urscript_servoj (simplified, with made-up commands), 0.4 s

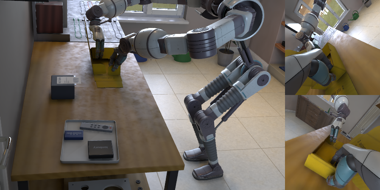R joints 109 49 -88 87 120 -59 -64, 764 -171 804, 0 9 -100, 1 100 9, 44, tips 21 25 153, 30 90 155, 6 90 154. L joints 123 47 -109 110 95 -26 -40, 707 40 810, 33 -11 -94, 1 99 -12, 0, tips 21 -49 152, 29 -65 154, 6 -66 154. Torso joints 354. Base. Camera 1028 1817 1633, -24 -85 -48, -97 22 9
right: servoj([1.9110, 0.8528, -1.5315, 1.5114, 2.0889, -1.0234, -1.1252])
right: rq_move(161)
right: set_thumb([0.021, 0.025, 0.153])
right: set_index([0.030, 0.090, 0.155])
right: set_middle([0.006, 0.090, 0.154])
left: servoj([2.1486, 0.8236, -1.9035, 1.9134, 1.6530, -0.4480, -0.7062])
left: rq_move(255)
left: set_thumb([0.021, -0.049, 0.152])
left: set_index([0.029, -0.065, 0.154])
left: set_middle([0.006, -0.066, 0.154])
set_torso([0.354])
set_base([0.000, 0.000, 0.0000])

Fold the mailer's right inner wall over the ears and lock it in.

right: servoj([1.8941, 0.8615, -1.5198, 1.5048, 2.1029, -1.0183, -1.1438])
right: rq_move(216)
right: set_thumb([0.023, 0.045, 0.149])
right: set_index([0.030, 0.076, 0.152])
right: set_middle([0.006, 0.083, 0.153])
left: servoj([2.1416, 0.8200, -1.9098, 1.9093, 1.6450, -0.4429, -0.7023])
left: rq_move(254)
left: set_thumb([0.027, -0.088, 0.132])
left: set_index([0.029, -0.038, 0.140])
left: set_middle([0.007, -0.052, 0.147])
